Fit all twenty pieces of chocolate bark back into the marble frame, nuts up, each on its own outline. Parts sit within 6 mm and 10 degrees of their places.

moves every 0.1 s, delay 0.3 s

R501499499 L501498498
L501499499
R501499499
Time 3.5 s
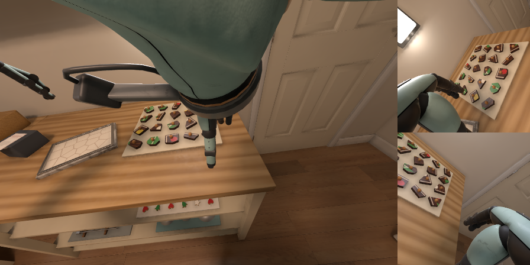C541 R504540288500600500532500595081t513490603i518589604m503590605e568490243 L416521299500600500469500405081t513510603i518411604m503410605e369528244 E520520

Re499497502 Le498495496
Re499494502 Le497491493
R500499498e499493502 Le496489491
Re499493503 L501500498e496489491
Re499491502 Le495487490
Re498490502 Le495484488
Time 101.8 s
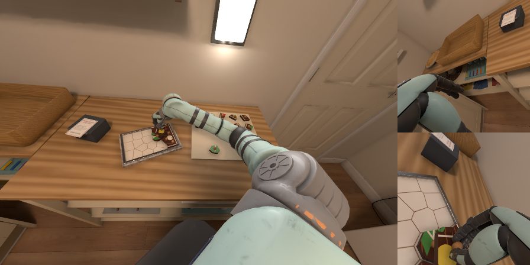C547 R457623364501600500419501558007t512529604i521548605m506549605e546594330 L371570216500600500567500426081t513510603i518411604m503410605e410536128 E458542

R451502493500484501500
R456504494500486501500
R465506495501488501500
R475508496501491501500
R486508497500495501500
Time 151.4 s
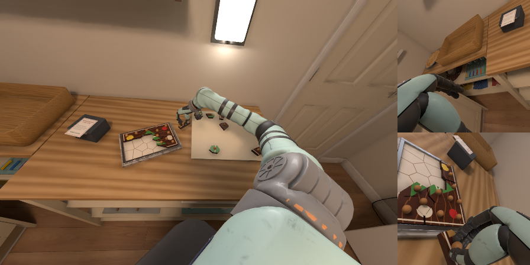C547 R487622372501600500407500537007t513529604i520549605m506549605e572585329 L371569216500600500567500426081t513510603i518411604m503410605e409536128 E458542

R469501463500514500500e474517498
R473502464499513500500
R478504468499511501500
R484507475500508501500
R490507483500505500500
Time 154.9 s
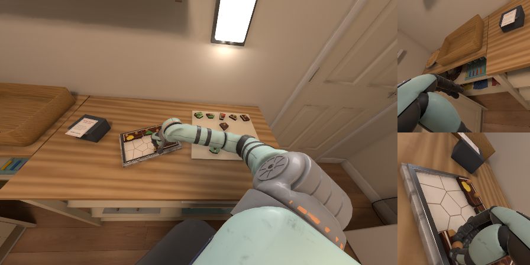C547 R465635345500600500420500560009t513529604i520550605m505549606e557600325 L371570216500600500567500426081t513510603i518411604m503410605e410537129 E458542

Rt500497500i500503500m500503500
Rt500495500i500507500m500508500
Rt500495501i500507500m500509500
Rt500496500m500508500
Ri500502500m500505500
R501496500
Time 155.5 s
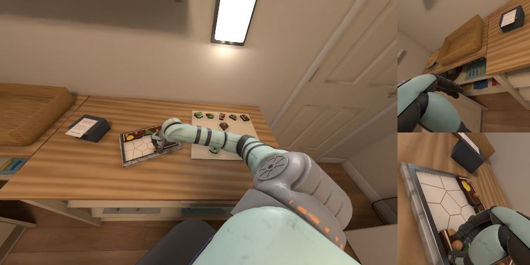C547 R465636345500600500420500560020t513524604i520556605m505557605e557600325 L371569216500600500567500426081t513510603i518411604m503410605e409537129 E458542

R501491500m501500500
R502485500m500497500
R503479501i500499500
R509477506500503500500
R517479512500506500500
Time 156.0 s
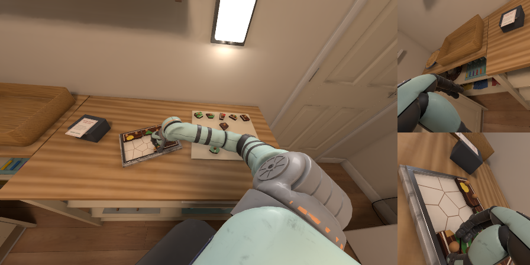C547 R465632345500600500420500560025t513522604i520558605m506560605e557599326 L371569216500600500567500426081t513510603i518411604m503410605e410536128 E458542

R524484519500508500500
R532489525500510500500
R537494529500512500500
R539497531500514500500
R540499532500514500500
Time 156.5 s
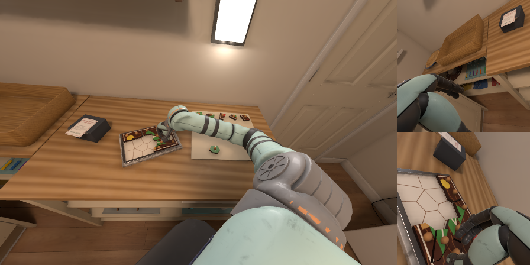C547 R475623353500600500428500569024t513522604i520557605m505558605e565592328 L371570216500600500567500426081t513510603i518411604m503410605e410537128 E458542

R541499533500514499500
R541499532500514499500
R541499532500514500500e518493494
R540499532501514500500
R540499532501514500500
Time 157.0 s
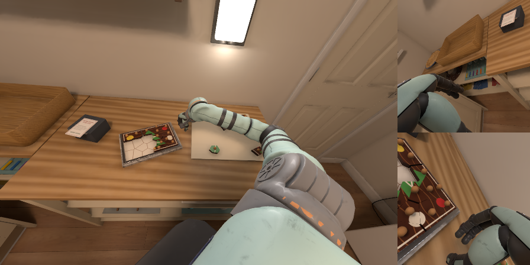C547 R497623371500600499449500586024t513522604i520557605m505558605e579585326 L371569216500600500567500426081t513510603i518411604m503410605e409537128 E458542

R540498532501514500500
R540498532500514499500
R541499532500514499500
R540499532501514500500
R540499531501514499500
